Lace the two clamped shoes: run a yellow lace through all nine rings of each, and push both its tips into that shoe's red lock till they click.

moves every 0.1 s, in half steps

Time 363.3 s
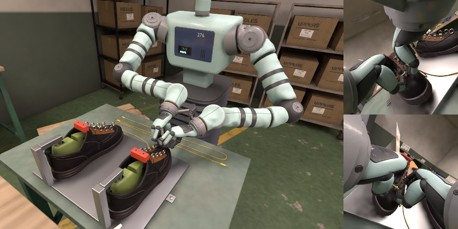C530 R496605377500591460438468428000t514532590i516544592m505537553e451571458 L499604374444581482563556554001t514471590i515451592m506464562e612579407

Lt500498500i501505500
Lt500497500i501505499
Lt500497500
Lt500500499i500501499
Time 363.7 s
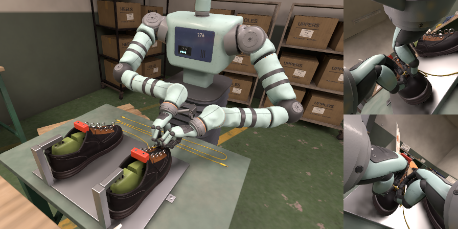C530 R496605377500591460438468428000t514532590i516544592m505537553e451571458 L499604374444581482563556555000t514469591i516456592m506464562e612579407

Lt501498498i501503498m500500499
Lt501495497i501506497m500500497
Lt501494497i501507496
Lt501494497m500500497
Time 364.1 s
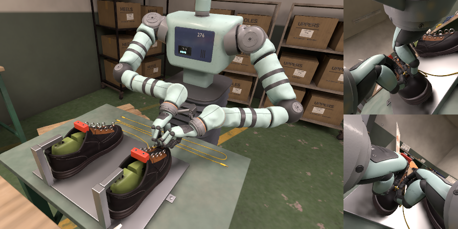C530 R496605378500591459438468428000t514532590i516544592m505537553e451571458 L499604374444581482563556555000t515468590i516457591m506464559e612579407

Li501507496m500500497
Rt501509495i502491494
R501496502t501503498i501497498 Lm500500497
Rt500499500i500501500 L501498502t500494498
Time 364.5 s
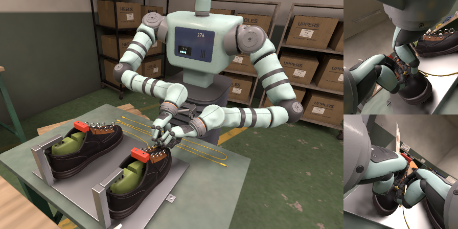C530 R496605377500591459438468428000t514531590i516544592m505537553e451571458 L499604374444581482562556555000t515468589i517457592m506464556e612579407

R501498502t500499500
Rt500498500i499502500 Lm500499498
Rt500498500i499503500
R499494503t500495500i499507500m500500501 L501494502
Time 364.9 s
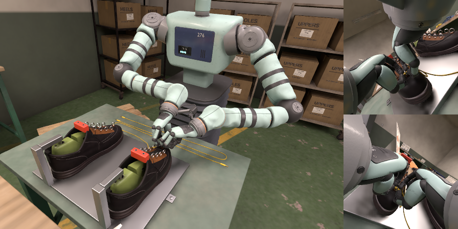C530 R496605377500591459438468428000t514529590i516546592m505537553e451571458 L499604374444581482563556555000t515467590i517457592m506463554e612579407

R499484505499498498500t500495500m500499505e489490497 L508494498499498498500
R499476510499494498500t501495500m500500505 L515494494500496496500
R502474508500490496500t501500500m500500505 L518492492500494496500
R511474503500486493500t500502500m500500505 L519490493501490497500
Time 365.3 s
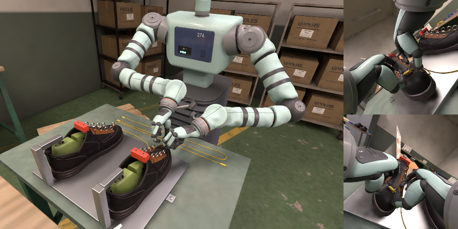C530 R497601378504591459441469425008t515524590i515552592m505537558e448569458 L502604372446582480562554556000t515467590i517457592m506463553e613578406

R518482494499482491500m500500502 L523492496499486498500
R521490488500480488500m500500502 L526494494497482499500
R521494488501482490500m500500502 L525494495498482501500
R516498491500486493500 L520494495500484500500
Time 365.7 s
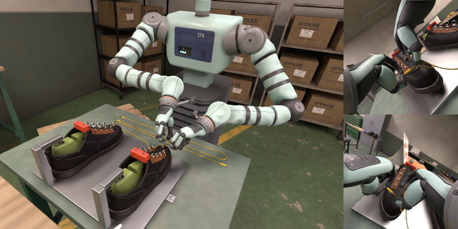C530 R501599376516591461450473418006t514526590i515553592m505537561e446565456 L508603370449582473555555563000t514467590i517457592m506463553e616581411

R509498495500492496500 L511496498
hold
L499496503
hold
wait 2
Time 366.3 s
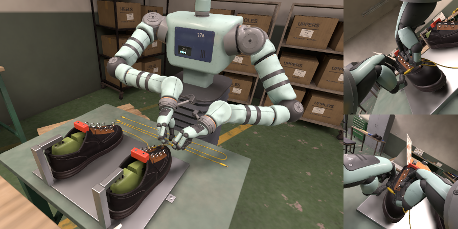C530 R503599375519590462452474416006t514526590i515553592m505536562e445565456 L509603370451582472553554565000t514467590i517457592m506463553e616582412

R509506499512506505500e522490482
R518514494522512510500
R515514494518510511500
R510512497510504506500
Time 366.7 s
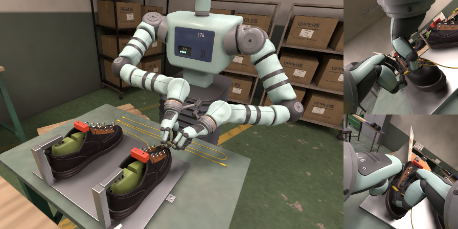C530 R505602374512595471448481416006t514526590i515553592m505536562e452563452 L509603370451582472553554565000t514467590i517457592m506463553e616581413

R503506501
Rt500502500i500497500
R499498503t500504500i500495500
Ri501495500
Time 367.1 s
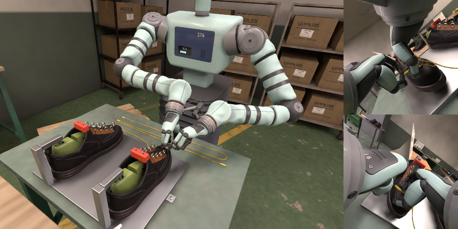C530 R505604374511596473448482416003t514528590i515550592m505536562e454564452 L509603370451582472553554565000t514467590i517457592m506463553e616582413

R503496501t500503500i501495500 Lt502494497i501508495
Rt500503500i501495499
R499496503t500503500i500499499
Rt500500499i500498498
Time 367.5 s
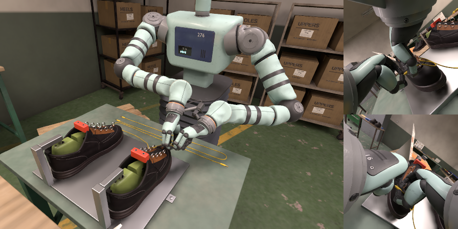C530 R506603373511596473448482416000t514530591i516547592m505537562e454564451 L509603370450582472553554565000t514468590i516457592m506463553e616581413

Rt501505497i501493496m500500498
Rt501509495i502489494m500500497
Rt502510494i503489493 Lt501495497i501506496
R501496502t501511494i502488493m500500497 L500498500t500498499i500502499
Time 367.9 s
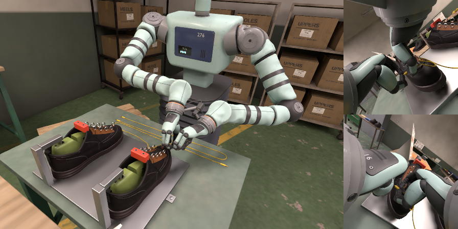C530 R506603374511596473448482416000t515532589i516545591m505537560e454564451 L509603370450582472553554565000t514468590i516457592m506463553e616581413

Lt500501500i500499500
R501496502t501510495m500500497 Lt500501500i500498500
R499496503501502502500 L498496501t500502500i499497500
R489490502504504507500t501511494i502488492m500500497 L488492500503502505500t500502500i499497500
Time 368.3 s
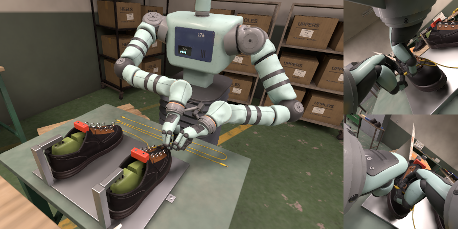C530 R506603373510596473448482417000t515532590i516545592m505537556e454564451 L509603370451582472553554565000t514470590i516455592m506463553e616581412

R478486501508506514500 L478490499508506514500t500506500i499493500m500500501
R470482501512510516500 L478486494514510520500t500507501i499493500m500501505
R468482500513510518500m500501498 L483484491518510522500t500507501m500500505
R467482499511510519500 L486482492520510523500t501501500m500500505
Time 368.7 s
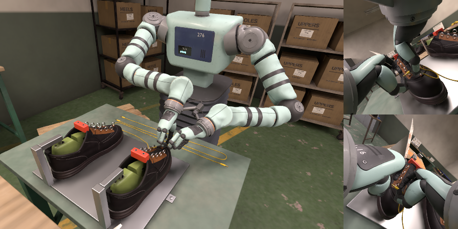C530 R501601373500598480445483418000t514532590i516544591m506537554e456561449 L505601369440578481550555567007t514476591i515449592m506463556e615580410

R468482498511512519500 L489484493521510525500t500497500m500500505
R475490501513510518500e520484486 L497496490521508525500
R484500500512510516500e522488487 L501506490521508520500
R493508500507506512500e522496490 L503512494515506514500
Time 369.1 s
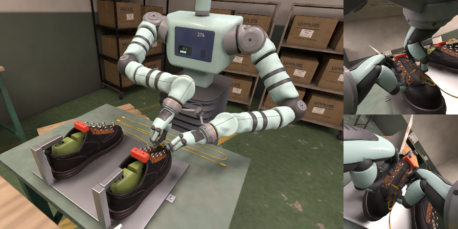C530 R494599373485598490441483421000t514532590i516544592m506538553e460559447 L503599367426568498545552573006t514474591i515447592m506463562e616578408

R498510501502502508500e516500495 L502514496510502510500
R501504502
L500498504503500501500
hold
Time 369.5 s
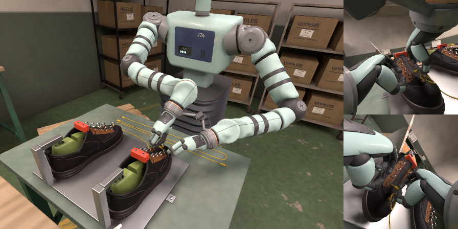C530 R494601372480598492440481422000t514532590i516544592m506538553e462559446 L503601366422563504544549576006t514474591i515447592m506463562e616578409

hold
R499498503
hold
hold
hold
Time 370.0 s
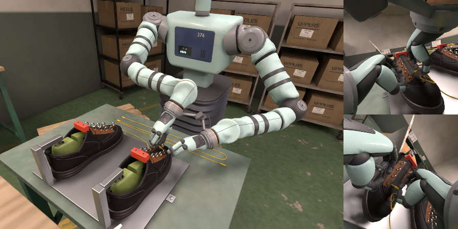C530 R494601372480598492441481422000t514532590i516544592m506538553e462559446 L504601366422563504544549576006t514474591i515447592m506463562e616578409

R501498502500506500500 L495500503
R503502498501508502500 L490504503499502503500
R509502495501506502500 L489506502
R512502493 L488504503499502503500
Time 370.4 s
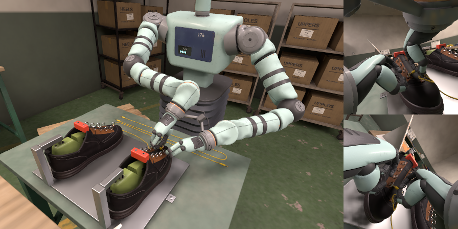C530 R494602372479598494438481424000t514532590i516544592m506538553e466559446 L502602366422562505544549575006t514474591i515447592m506463562e614579409

R512502493 L490502503
R510500494e513484490 L491502505500502500500
R505498497 L493500504
L495500503t500499500i500504500
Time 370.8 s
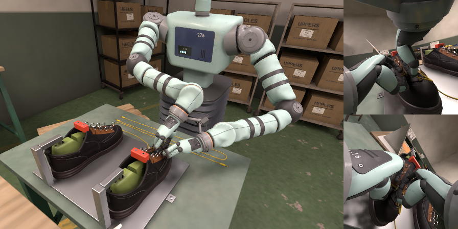C530 R497603369478597494437481424000t514532590i516544592m506538553e468557444 L500604366421561506544550575006t514474591i515447592m506463562e612580408

L497500502t501497500i501506500
L497498502t500497500
Lt500496499i501506499
Lt500501499
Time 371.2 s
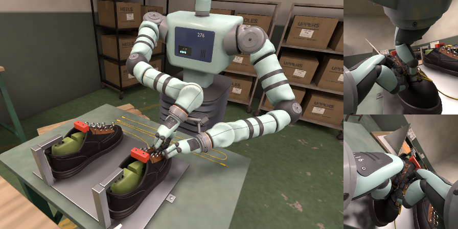C530 R497603369479597494437481424000t514532590i516544592m506538553e468557444 L500604366421562506544550575001t515472591i516453592m506463562e612581408

Lt500499498i500503498
Lt501497498i501503497m500500497
Lt501494497i501504496
hold
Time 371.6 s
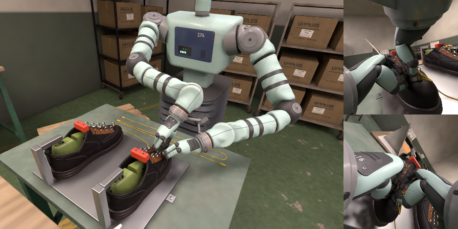C530 R497603369479597494437481424000t514532590i516544591m506538553e468557444 L499604366421562506544550575000t515469589i516457590m506463560e612581408

Lt500497500i500503500m500500497
Lt500500501i500501501
Lm500500497
R499498503t502508496i502493495m500500502 L501498502t500498499i500503499
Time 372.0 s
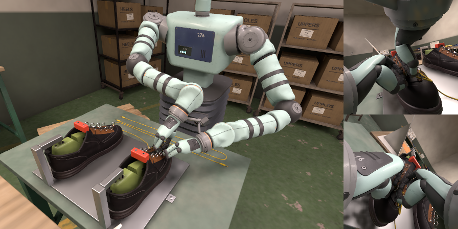C530 R497603369479597494437481424000t514532590i516544592m506538553e468557444 L500604366421561506544550575000t515469590i516457591m506463557e612581408

R501498502t501501499i500501499m500500505e501490495
Rt501495500i499507500m500499508e501488495
Ri499508500
Rt500495501m500500504
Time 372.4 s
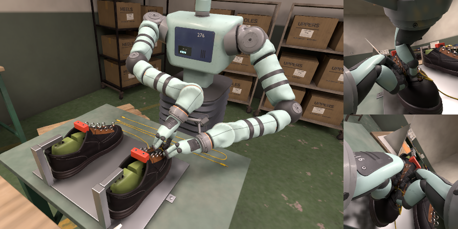C530 R497603369478597494437481424000t515529590i515548591m506537559e468555443 L500604366421561506544550575000t515469590i516457591m506463556e612581408

R500494504 L501498502t500497499
R501480506497498495500t500499500m500500501e486486496 L508498498497498495500
R503468505495494491500 L514498492497496490500
R504470502494490485500 L516496491495494487500
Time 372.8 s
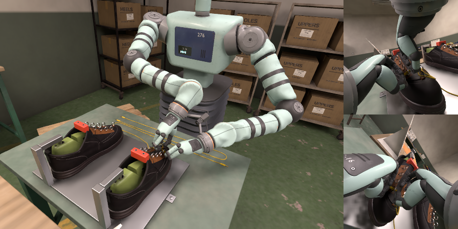C530 R497600370482598491438482423006t515526590i515553592m506537562e465553443 L502605365424564504545549575000t515469590i516457591m506463556e613579408

R507480500491488480500 L517494493491492484500
R508490498489486477500 L516492495487488482500
R509494495489486474500 L517490497485486479500
R510496494489486474500 L515488498484486477500e503498498
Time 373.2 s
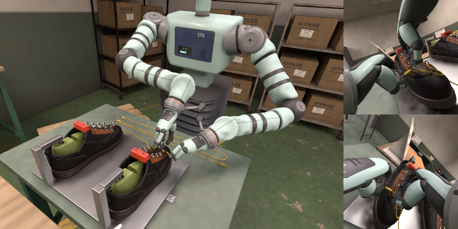C530 R500598368498599484443486419006t515526590i515553592m506537562e457554445 L505604363432573494545549574000t515469590i516457591m506463556e615579409

R510500494488484475500 L515488498484486477500e501498497
R510502494489486477500 L515488498483486480500e498502501
R509500495490488478500 L513488499485488483500
R504500500 L507492500491492489500
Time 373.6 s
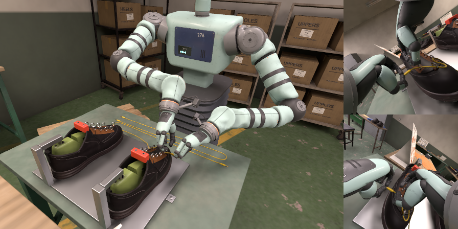C530 R503598366520595476450489414006t515526590i515553592m506537562e451556448 L510602361447582476546551573000t515469590i516457591m506463556e615579409

R501498502498498497500
hold
hold
hold
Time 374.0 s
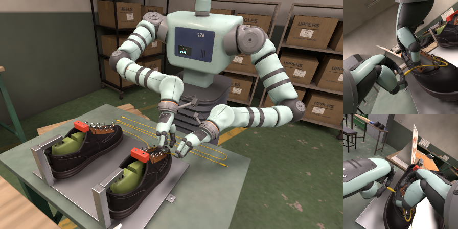C530 R503598366521595476451489414006t515526590i515553592m506537562e451556449 L510602361449582475546551573000t515469590i516457591m506463556e615579409

R508508498502500503500
R517518493504500507500
R517518493
R507514496
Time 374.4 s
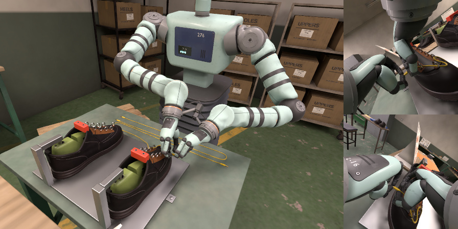C530 R506603364518596478451489413006t515526590i515553592m506537562e456557447 L510602361449582475546551573000t515469590i516457591m506463556e615579409

R500506500
R499498503500500500500t500503500i500497500
R502496503t500505500i501495500 L499496503
hold
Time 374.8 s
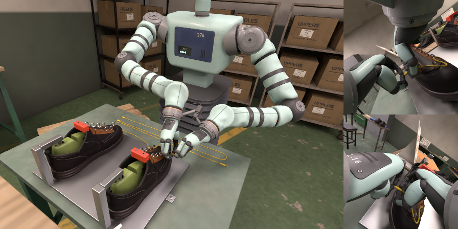C530 R506603364518596478451489413001t515529590i515549592m506537562e456557447 L510602361449582475546551573000t515469590i516457591m506463556e615579409

Ri501495500
Rt500502500i500495500
Rt500502500i500495500
Rt500500499i500498498
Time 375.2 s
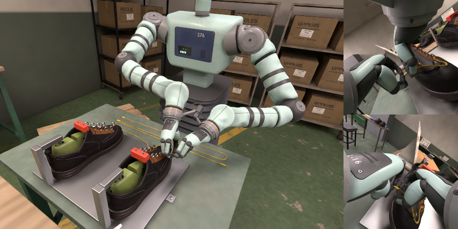C530 R506603364518596478451489413000t515531591i515546593m506537562e457557447 L510602361449582475546551573000t515469590i516457591m506463556e615579409

Rt501505496i502494495m500500498
Rt501510494i502491493m500500497
Rt501510494
R501498502t501509496i501491495m500500497 Lt500499499i500502499
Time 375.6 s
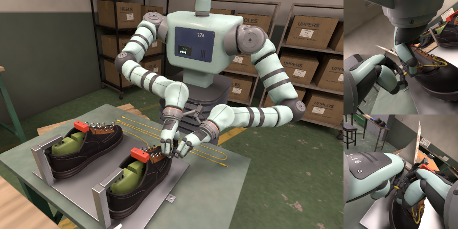C530 R506603364518596478451489413000t515532589i517545591m506537559e457557447 L510602361449582475546551573000t515469590i516457591m506463556e615579409

Re504492495 L501498502t499500500i500499500
R501496502m500500497 Lt500501500
Lt500502500i500498500
R494488506 Lt500503500i499497500
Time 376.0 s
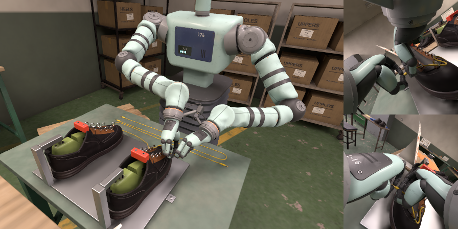C530 R507603364518596478451489413000t515532590i516545591m506537556e457556446 L510602361449582475546551573000t515471590i516456591m506463556e615579409

R484472509498502497500t502510495i502491494m500500498 Lt500503500i499497500
R468464516497502495500t502511494i502490494m500500498 L498490504t500504500i499492500m500500502
R443470526496502493500i502489494m500500498 L496480505499500498500t500502501i499492500m500500504
R425480534495502491500m500501498 L493470504498498497500i499495500m499500505
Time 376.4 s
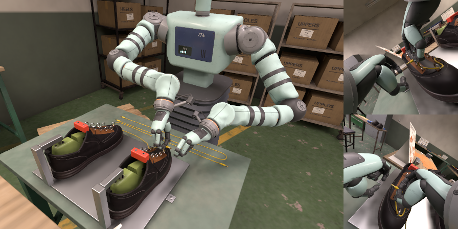C530 R500598367521595476450489414000t515532590i516545591m506537554e448556450 L510601361449582475546551573005t514474590i515448591m506463558e615578408

R415490538494502490500e417502548 L490464506497498495500i500499500m499500504
R414502539494502490500e421500555 L483466507497498495500
R415512538495502491500 L477474509497496495500m500500502
R421520535495500491500 L468480512497496495500
